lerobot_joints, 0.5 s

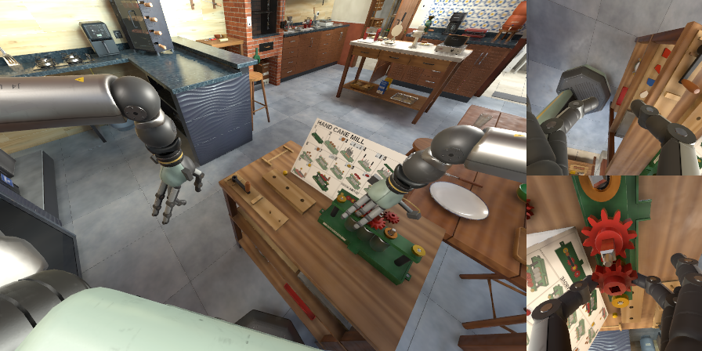R joints 112 51 -119 110 -63 7 7, 537 -246 168, 13 16 -98, -78 63 0, 42, tips 0 -31 144, 23 77 145, 0 29 146, -23 87 142. L joints 134 62 -127 128 -80 16 -49, 417 316 236, 1 -1 -100, 94 -35 2, 41, tips 0 31 144, 23 -102 129, 0 -29 146, -23 -102 129. Torso joints 748. Base. Camera 133 17 676, 68 15 -72, 22 -98 0
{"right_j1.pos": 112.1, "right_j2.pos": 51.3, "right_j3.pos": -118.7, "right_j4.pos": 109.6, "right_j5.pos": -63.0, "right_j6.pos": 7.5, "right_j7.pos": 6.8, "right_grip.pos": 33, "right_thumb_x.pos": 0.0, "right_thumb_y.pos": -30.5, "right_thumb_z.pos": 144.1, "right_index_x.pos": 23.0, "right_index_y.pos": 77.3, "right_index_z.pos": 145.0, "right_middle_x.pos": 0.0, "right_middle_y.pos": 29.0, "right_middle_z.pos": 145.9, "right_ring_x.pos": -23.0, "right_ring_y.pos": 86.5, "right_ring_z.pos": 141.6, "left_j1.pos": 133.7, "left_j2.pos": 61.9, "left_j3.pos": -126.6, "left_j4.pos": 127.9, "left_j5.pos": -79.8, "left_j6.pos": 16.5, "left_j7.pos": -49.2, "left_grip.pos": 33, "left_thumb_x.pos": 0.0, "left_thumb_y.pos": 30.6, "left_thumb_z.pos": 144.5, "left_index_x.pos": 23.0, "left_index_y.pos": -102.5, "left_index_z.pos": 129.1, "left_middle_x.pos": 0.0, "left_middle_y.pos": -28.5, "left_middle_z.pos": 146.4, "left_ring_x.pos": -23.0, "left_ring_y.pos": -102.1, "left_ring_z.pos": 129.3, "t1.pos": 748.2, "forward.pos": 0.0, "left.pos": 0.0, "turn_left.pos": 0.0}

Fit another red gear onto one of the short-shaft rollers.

{"right_j1.pos": 111.6, "right_j2.pos": 51.0, "right_j3.pos": -118.6, "right_j4.pos": 109.5, "right_j5.pos": -62.4, "right_j6.pos": 6.7, "right_j7.pos": 7.5, "right_grip.pos": 21, "right_thumb_x.pos": 0.0, "right_thumb_y.pos": -12.5, "right_thumb_z.pos": 139.0, "right_index_x.pos": 23.0, "right_index_y.pos": 77.4, "right_index_z.pos": 144.9, "right_middle_x.pos": 0.0, "right_middle_y.pos": 0.8, "right_middle_z.pos": 136.2, "right_ring_x.pos": -23.0, "right_ring_y.pos": 89.3, "right_ring_z.pos": 139.5, "left_j1.pos": 133.6, "left_j2.pos": 61.8, "left_j3.pos": -126.6, "left_j4.pos": 127.8, "left_j5.pos": -79.7, "left_j6.pos": 16.4, "left_j7.pos": -49.3, "left_grip.pos": 33, "left_thumb_x.pos": 0.0, "left_thumb_y.pos": 31.6, "left_thumb_z.pos": 144.4, "left_index_x.pos": 23.0, "left_index_y.pos": -101.9, "left_index_z.pos": 129.8, "left_middle_x.pos": 0.0, "left_middle_y.pos": -28.7, "left_middle_z.pos": 146.4, "left_ring_x.pos": -23.0, "left_ring_y.pos": -101.6, "left_ring_z.pos": 129.6, "t1.pos": 748.4, "forward.pos": -0.1, "left.pos": 0.0, "turn_left.pos": 0.0}
